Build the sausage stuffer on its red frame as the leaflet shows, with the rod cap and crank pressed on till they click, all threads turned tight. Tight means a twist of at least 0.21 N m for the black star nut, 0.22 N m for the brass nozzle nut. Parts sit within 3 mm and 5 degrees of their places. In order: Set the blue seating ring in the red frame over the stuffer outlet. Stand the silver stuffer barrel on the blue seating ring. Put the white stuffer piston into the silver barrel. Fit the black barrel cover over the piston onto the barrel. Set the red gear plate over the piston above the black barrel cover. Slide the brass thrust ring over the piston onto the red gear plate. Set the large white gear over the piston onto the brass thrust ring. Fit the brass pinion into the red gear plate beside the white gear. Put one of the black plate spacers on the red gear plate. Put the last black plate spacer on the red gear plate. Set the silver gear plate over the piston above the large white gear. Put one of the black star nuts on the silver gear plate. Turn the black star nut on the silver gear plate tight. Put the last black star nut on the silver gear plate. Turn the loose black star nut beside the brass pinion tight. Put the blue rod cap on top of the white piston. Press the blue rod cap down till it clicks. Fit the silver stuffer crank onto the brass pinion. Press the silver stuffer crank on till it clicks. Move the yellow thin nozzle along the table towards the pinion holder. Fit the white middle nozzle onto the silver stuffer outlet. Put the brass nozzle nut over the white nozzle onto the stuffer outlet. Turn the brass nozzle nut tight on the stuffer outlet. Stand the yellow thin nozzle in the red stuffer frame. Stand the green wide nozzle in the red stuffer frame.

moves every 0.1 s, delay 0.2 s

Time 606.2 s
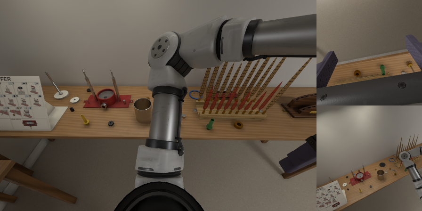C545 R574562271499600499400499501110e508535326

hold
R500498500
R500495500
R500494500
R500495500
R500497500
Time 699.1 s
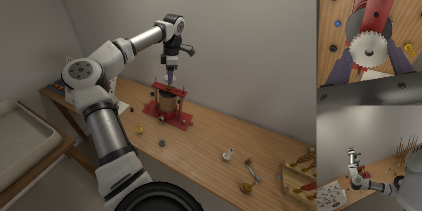C545 R515591387500600500500500400053e456548320

R500521500
R500517500
R500511500
R500506500
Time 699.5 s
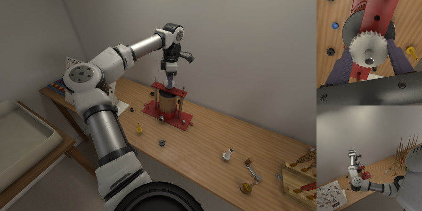C545 R515599387500600500500500400053e454551320

R500503500
hold
hold
R500500500500500500516
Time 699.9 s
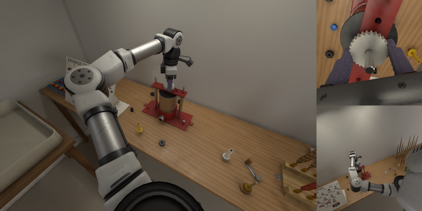C545 R515602387500600500500500400053e454552320

hold
hold
hold
hold
hold
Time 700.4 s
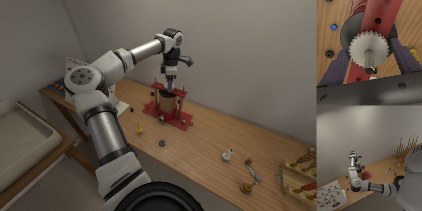C545 R515602387500600500500500400069e454552320

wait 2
R500494500
R500485500
R500470500
R500460499
R502457496
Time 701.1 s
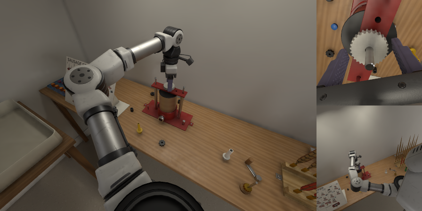C545 R515597387500600500500500400069e455549320

R506463492500500500460
R514481482500500500460
R521499471500500500460
R527512463500500500463e494494493
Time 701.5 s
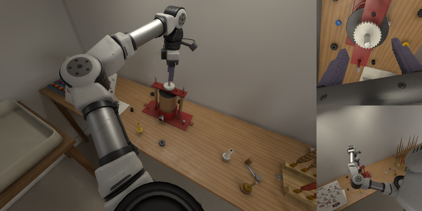C545 R517581384500600500500500400069e457542318

R530517459e495496495
R531520457e497502499
R532520457e499515507
R532520457e502516509
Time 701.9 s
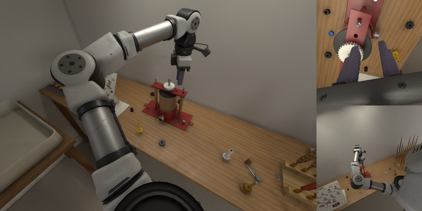C545 R528586369500600500500500400028e455541316

R532520458
R532520457
R532520457
R532520457e516508513
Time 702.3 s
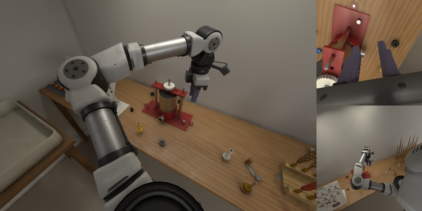C545 R542595351500600500500500400028e457545319

R531520458e520517518
R532520457e524513517
R532520457e528505514
R532520457
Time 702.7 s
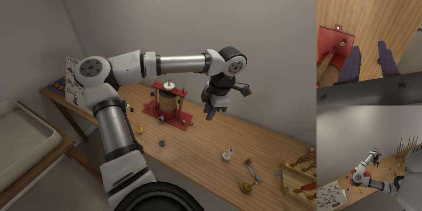C545 R555603332500600500500500400028e466549325

R532520457
R532520457
R532520457
R532520457500501499500
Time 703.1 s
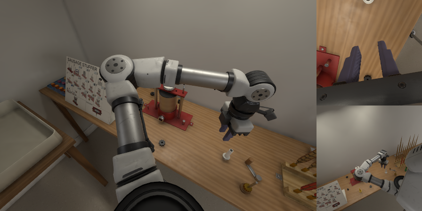C545 R568612314499600500500500400028e481549331

R531520457
R531519458
R529518460
R524516468
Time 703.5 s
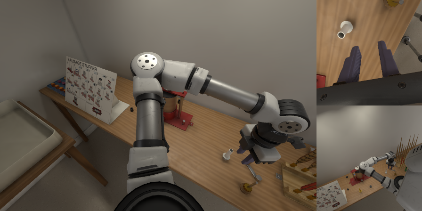C545 R580619298500600500500500400028e496549333

R517515477
R509512488
R503509496
R500505500
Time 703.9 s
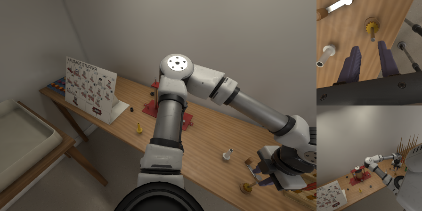C545 R590626285500600500500500400028e514550332

hold
hold
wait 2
R499504500
R498508500
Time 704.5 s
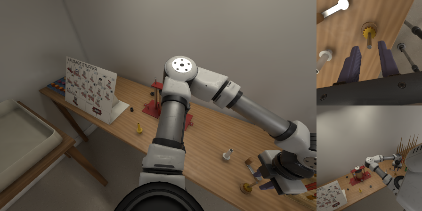C545 R590629284500600500500500400028e516551333

R498513500
R499515500
R500516500
R500515500
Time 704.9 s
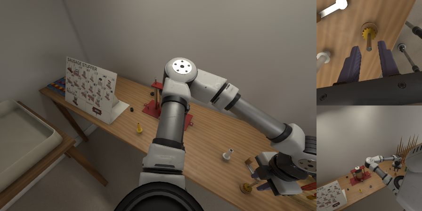C545 R590633284500600500500500400028e516553333

R500512500
R500508500
hold
hold
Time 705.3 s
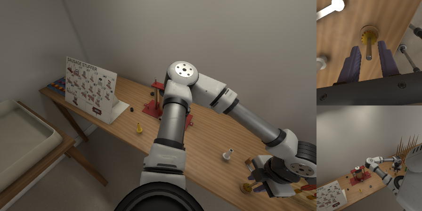C545 R590638284500600500500500400028e517555334

hold
R500500500500500500472
hold
hold
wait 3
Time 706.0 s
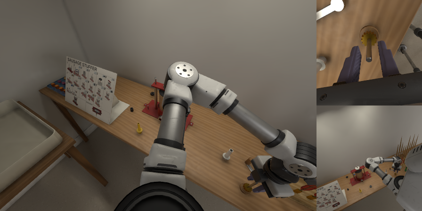C545 R590639284500600500500500400021e517556334

hold
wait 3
R500493500
R499485500
R498472502
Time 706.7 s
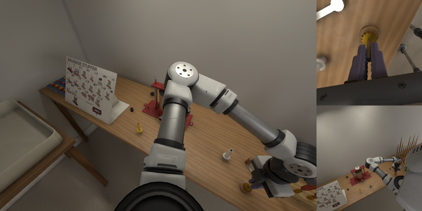C545 R590639284500600500500500400007e517556334

R496462505
R489458516e473485499
R482461526
R476468535
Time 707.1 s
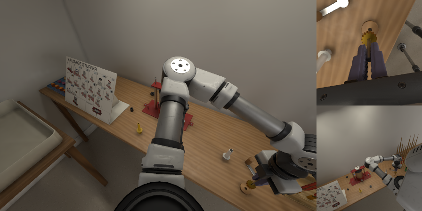C545 R589626285500600500500500400007e510549333

R472475539
R471478542
R470479542
R470480542
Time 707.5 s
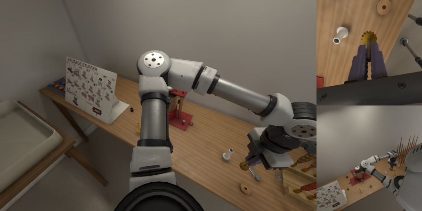C545 R578613300500600499500499400007e490547332

R470480542
R471480543
R471480542
R470480542
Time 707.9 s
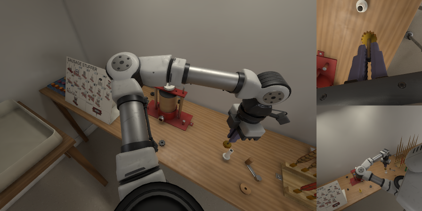C545 R567606315501600499500499400007e477547329

R470479542
R470479542
R471480542
R471480542
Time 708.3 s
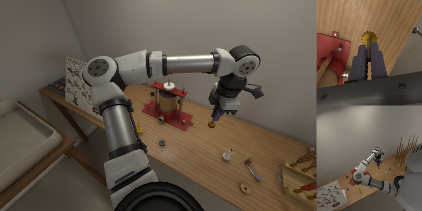C545 R555597333501600499499499400007e464548324

R470480542
R470479542
R471479542
R471480542
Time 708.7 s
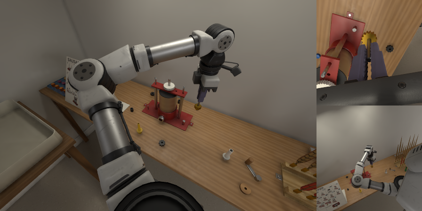C545 R541588353501600499499499400007e457548321

R471480541
R472482540
R475486536
R481498528
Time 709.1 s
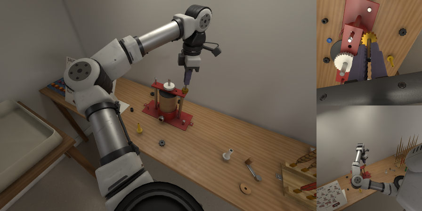C545 R529579371501600499499499400007e458547320

R488509518
R495513509
R498510503
R500505500
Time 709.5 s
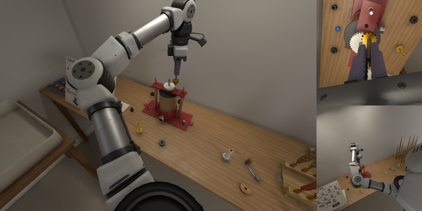C545 R522579381501600500499500400007e458548321

hold
hold
hold
R500500500
hold
